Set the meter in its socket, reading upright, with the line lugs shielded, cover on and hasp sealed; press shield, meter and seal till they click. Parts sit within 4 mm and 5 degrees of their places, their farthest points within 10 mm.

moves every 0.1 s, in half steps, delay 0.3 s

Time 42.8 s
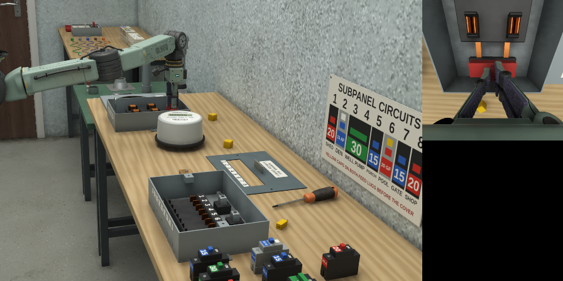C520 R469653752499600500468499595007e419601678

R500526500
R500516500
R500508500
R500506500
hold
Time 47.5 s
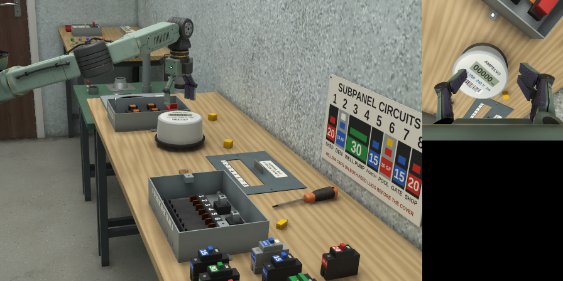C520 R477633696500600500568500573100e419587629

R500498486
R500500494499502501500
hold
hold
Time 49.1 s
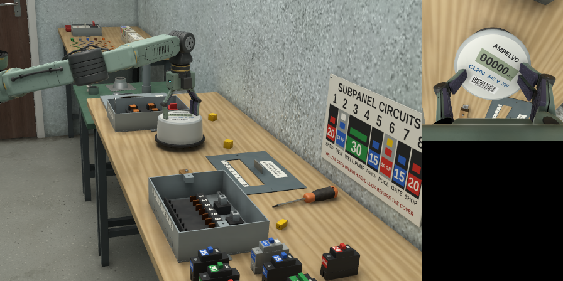C520 R479643686500600500583500555101e418590620

R501516499500550500500
R501516499500548500500
R501516501500538500500
R501516499500524500500
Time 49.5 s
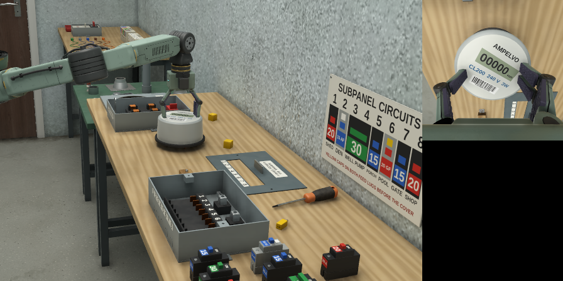C520 R479643686500600500597500525101e418589620

R500516500501512501500
hold
hold
R500504500
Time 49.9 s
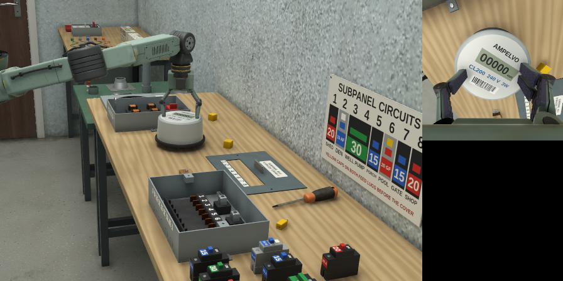C520 R479643686500600500600500503101e417588620

R500490500
R500462500
R500432500
R500418500
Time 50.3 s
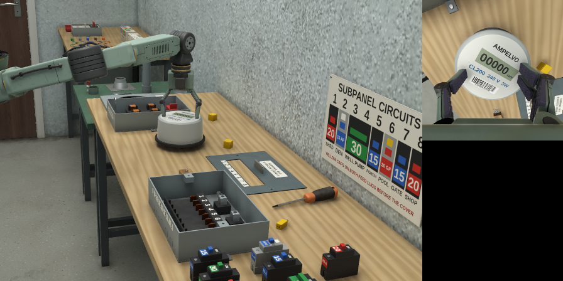C520 R479643686500600500600500502100e417588620

R501420501
R500440500
R499460501
R500482500
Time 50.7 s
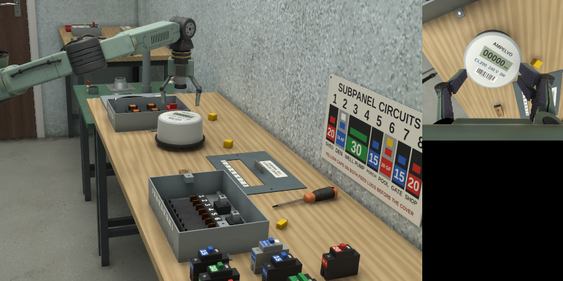C520 R479630686500600501600500501100e416583622

hold
hold
hold
hold
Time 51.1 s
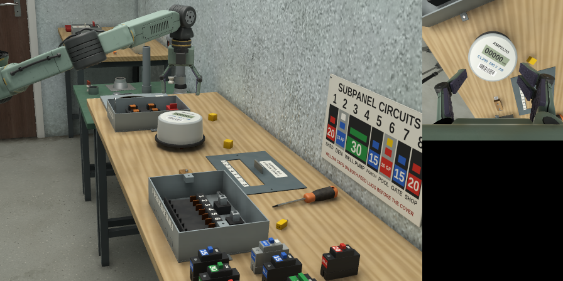C520 R479622686500600501600500501100e415579624

B499500501
B493501508
B481504521
B466507538
R494496503 B453509553
B444510563
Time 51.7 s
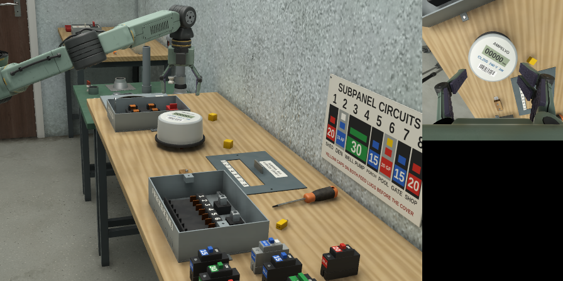C520 R478623687500600501600500502100e415579625

B437511570
R499498499499500499500 B434511573
B436510571
B441509566
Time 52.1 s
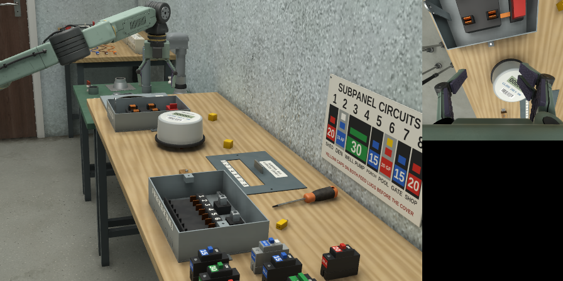C520 R452623712499600501599500515100e397579642

B450509557
B462507544
B475505529
B490502512
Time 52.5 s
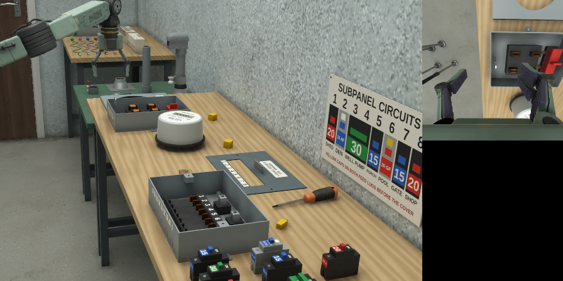C520 R406622742500600500594500535100e367579662

hold
hold
hold
R497498500
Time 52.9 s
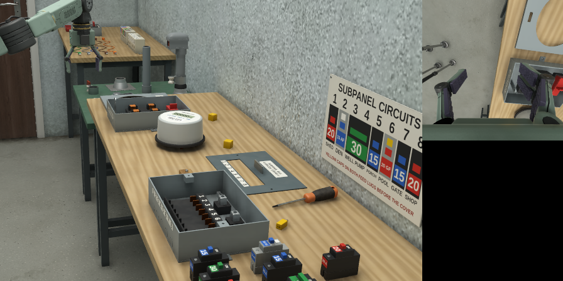C520 R384622752501600500590499543100e352579670

hold
hold
hold
hold
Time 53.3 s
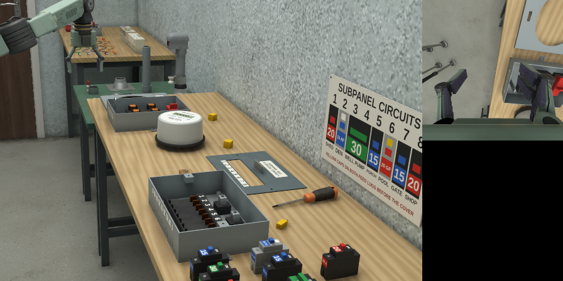C520 R385622752500600500590500543100e353579669

R500504500
R500516500e500516500
R500534500e500534500
R500550500e500548500
R500556500e501550499
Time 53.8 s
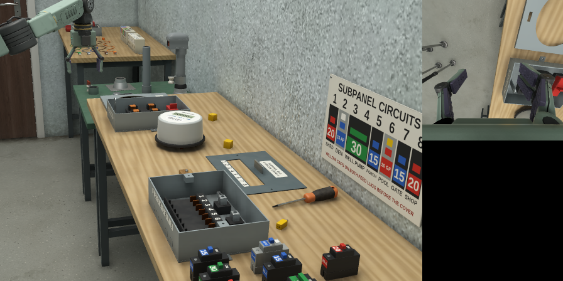C520 R385623752500600500590500543100e353579669

R500554500e501550499
R500550500e501548499
R500542500e500542500
R500538500e499540501
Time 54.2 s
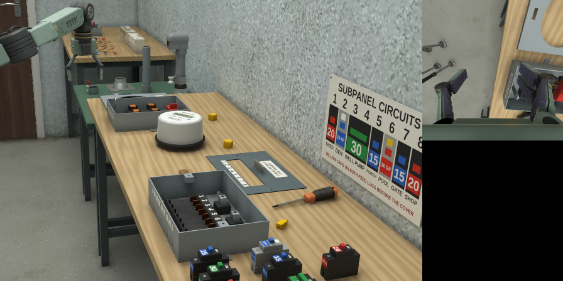C520 R385632752500600500590500543100e353588669

R500526500e497534503
hold
hold
hold
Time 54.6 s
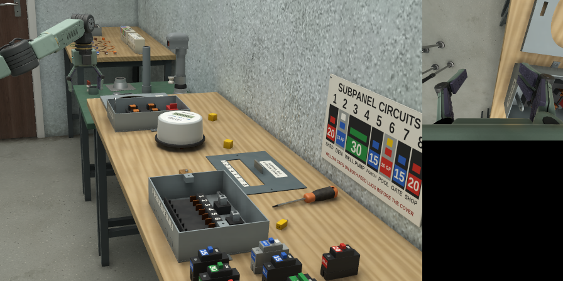C520 R385641752500600500590500543100e353597669

hold
hold
R499490499500502503494
R496480496501506507500
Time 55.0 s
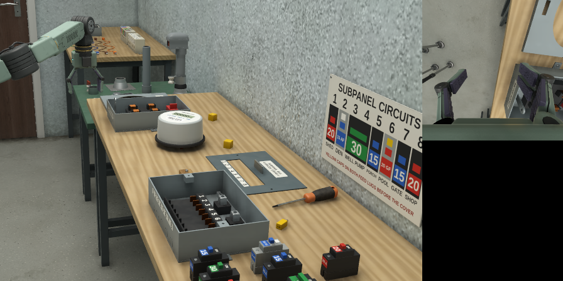C520 R385642752500600500590500543100e353599669

R486496491503518517500
R475522485505530528500
R465542481506542544500
R456542481509550555500
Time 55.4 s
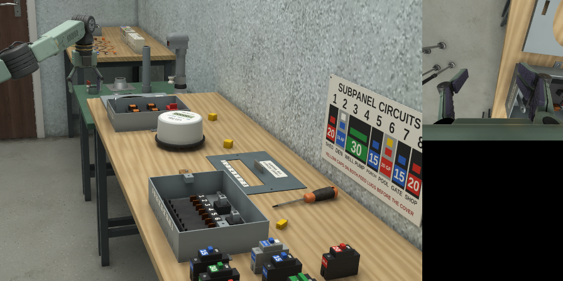C520 R384641752498600500591502541093e353599670

R452536479508554562500
R452522482507554565500
R455506485506554569500
R462490490506550569500
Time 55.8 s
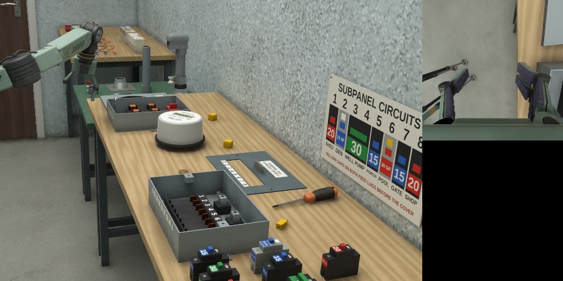C520 R378647748472596509595527516094e356606663

R469472491506548572500
R479458490507546574500
R489444489510542574500
R497434486512540575500
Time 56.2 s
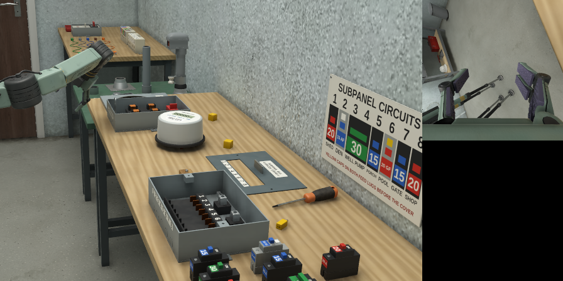C520 R369649745439573530573567486094e360619651

R509426483512534572500e488552439
R520420478513530571500
R532414472514526570500
R540412467516524571500
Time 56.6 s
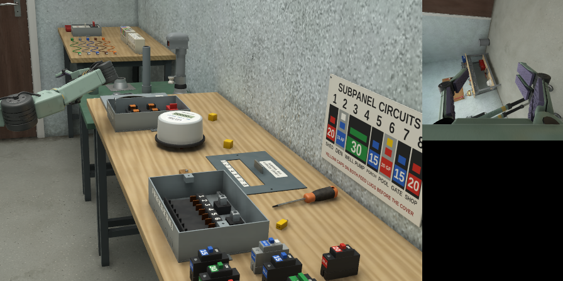C520 R366638743424534555524594475094e359633638

R546412461517520570500
R553416457519518565500
R560420450520516564500
R566424444520514564500
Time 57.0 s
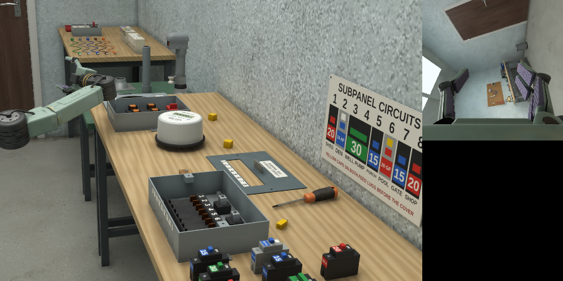C520 R371621738430491570472595484094e356643627

R569430439520512561500e476546470
R576432435523510561500e475542471
R579440429523508561500e474542473
R583450425524508563500e473548478
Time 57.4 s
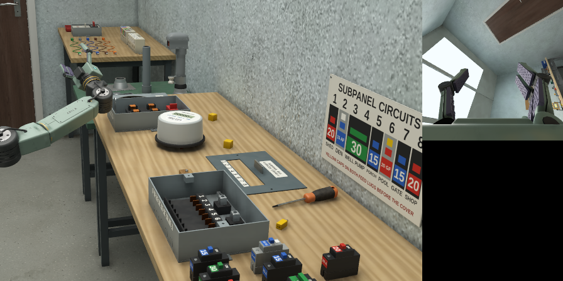C520 R383604728450454574432574500094e352653620

R586460422525508560500e472550483
R586470425526506558500e473550490
R586480422526506558500
R589490419526504561500
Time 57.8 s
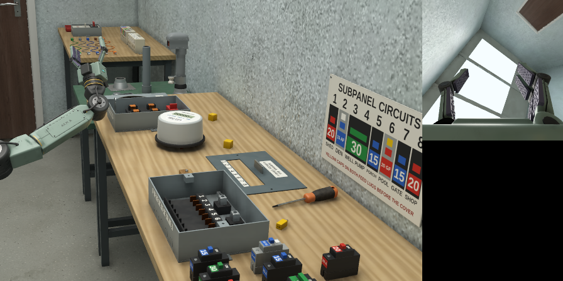C520 R399592713481428567408537514094e346662614

R589502419526504561500
R589514422526504564500
R585530429524504563500
R579540435524502563500
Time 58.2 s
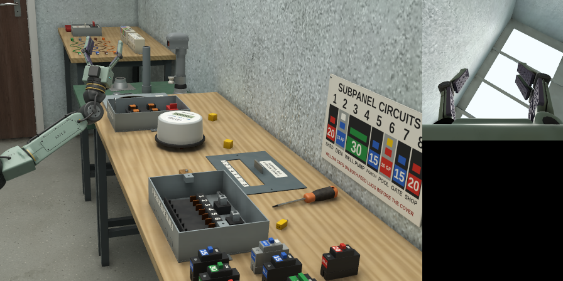C520 R417587698516417553402494520094e341671613

R564546449519502557500
R550546463515500550500
R544552468513500545500e488570631
R543572470512500553500e488554626
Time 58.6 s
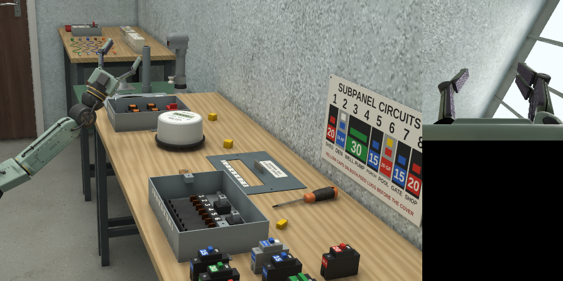C520 R435592682553424538415449516094e336685619

R543590470512500561500e489536600
R533604474512500569500e489522569
R521610482509500569500
R500614492505498568500
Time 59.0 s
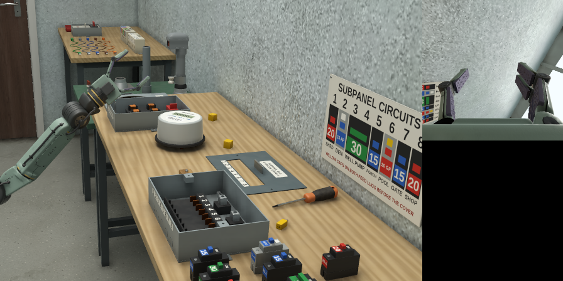C520 R444602675576443533438422509094e333699641

R486614500500496566500
R476600504496496559500
R476586507495494549500
R493568513497496531500
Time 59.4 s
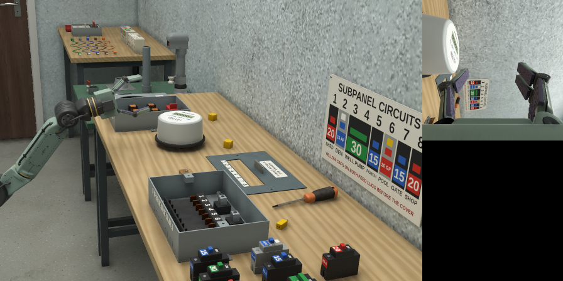C520 R448625671593483531481402503094e331703651

R517558514498498516500
R529552516
R531542512e494504497
R520526509
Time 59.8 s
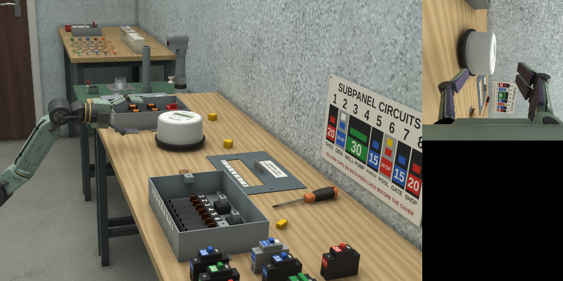C520 R444642672593515534514401505094e330703651

hold
R500500500
hold
hold
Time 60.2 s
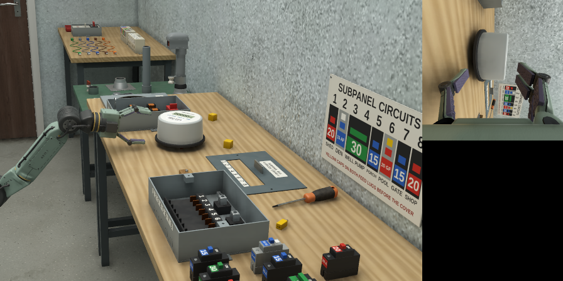C520 R450651675592517534516402506094e329704651

hold
R510504504
R521510507
R535514513
R544514516
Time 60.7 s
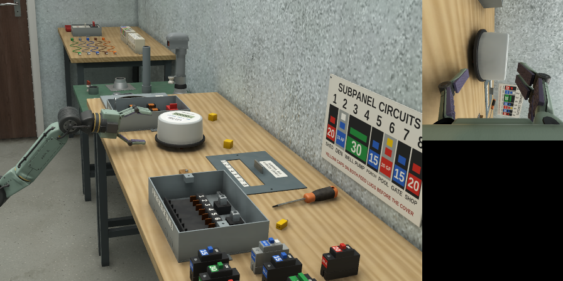C520 R450651675592517534516402506094e329704651

R546510519
R542506518
R535500513499500499500
R527500510
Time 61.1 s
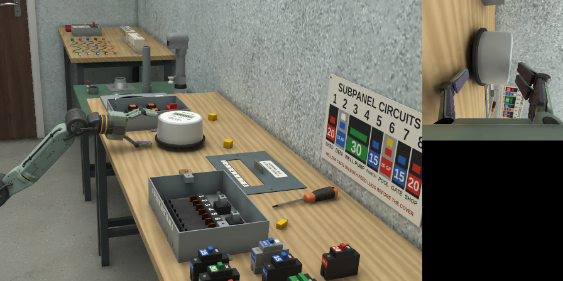C520 R456654677592517535516402506094e332702652

R513496504500500497500
R501492501503500492500
R497488497504500490500
R497488500504500490500
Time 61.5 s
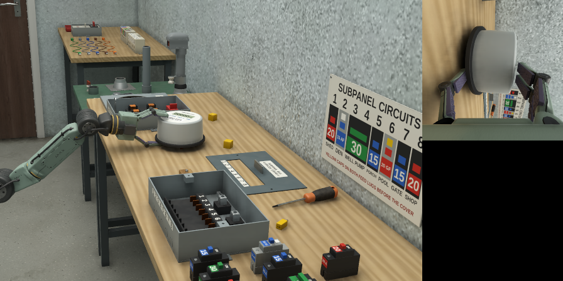C520 R464654680592517535516401506094e336699654

R499488499
hold
hold
hold
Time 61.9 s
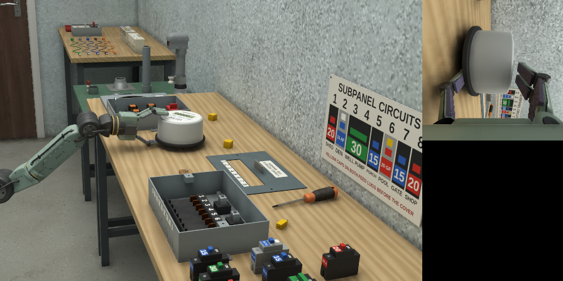C520 R464652680593511535510401504094e335700654

R500498500500500500460
R499498501500500500460
R499498501500500500460
R500500500500500500460
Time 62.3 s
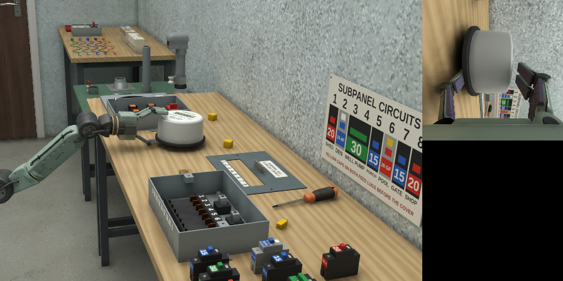C520 R464652680593510535510401504094e334700654

R500500500500500500460
R500500500500500500490
R500500500500500500490
R500500500500500500490
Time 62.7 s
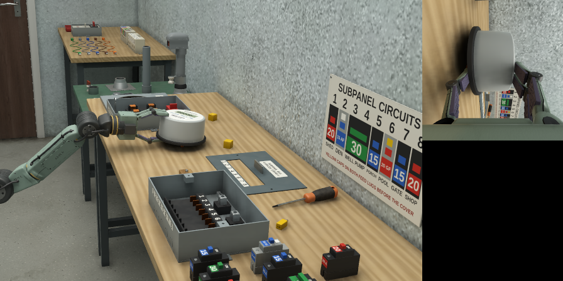C520 R464652680593510535510401504080e334700654

hold
hold
R501494501
R501486501
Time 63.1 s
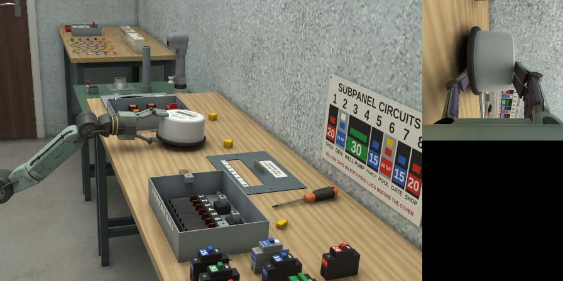C520 R464652680593510535509401503080e334700654

R501468501500500497500
R499444501
R493418510502504493500
R486402522503508494500e529468513
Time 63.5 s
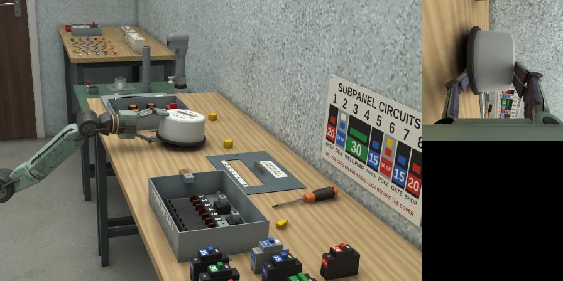C520 R464651680593512535511401504079e335699654

R480406536503510494500
R474420545501512496500
R468442559501516496500
R459462573501520496500
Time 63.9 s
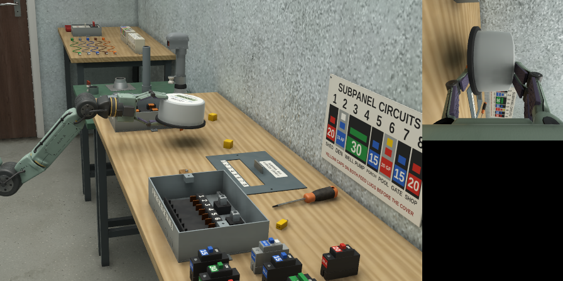C520 R462635683594511531510401503079e340694656

R453482584501522496500
R452492588500522497500
R452498591500522497500e482504562
R451498590499524496500e484500558
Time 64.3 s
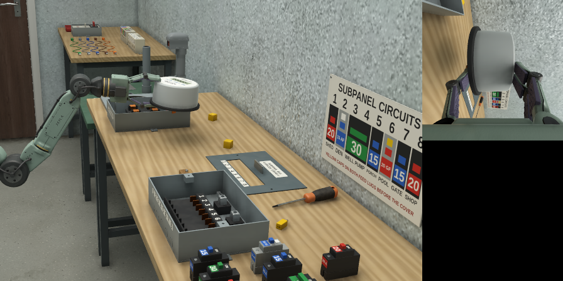C520 R455625695598511519510401502079e343690665

R451498590499524496500
R449498594500524497500
R449496591500524497500
R449498591500524497500
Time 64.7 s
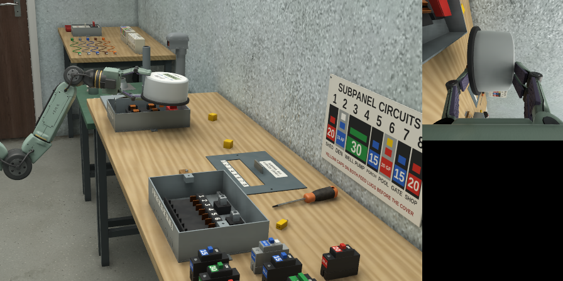C520 R445625713599510500510401500079e340690679

R451502587500522497500
R452514586500522497500e485474554
R456524576499520496500
R468530559497516497500
